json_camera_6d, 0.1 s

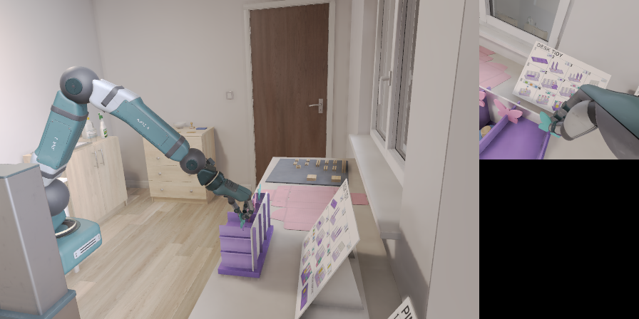R 11 169 1038, 16 82 55, 94 3 -33, 0, tips 15 38 124, 21 50 125, 4 52 124. Base. Camera 669, -5 -96 -28
{"arm": {"position": [0.011, 0.169, 1.038], "rotation": [0.284, -0.571, 0.770, 0.944, 0.028, -0.327], "gripper": 0.000, "thumb": [0.015, 0.038, 0.124], "index": [0.021, 0.050, 0.125], "middle": [0.004, 0.052, 0.124]}, "base": [0.000, 0.000, 0.000]}

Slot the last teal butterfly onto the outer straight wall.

{"arm": {"position": [0.011, 0.172, 1.039], "rotation": [0.275, -0.567, 0.777, 0.947, 0.019, -0.321], "gripper": 0.000, "thumb": [0.017, 0.051, 0.119], "index": [0.020, 0.047, 0.124], "middle": [0.004, 0.049, 0.123]}, "base": [0.000, 0.000, 0.000]}
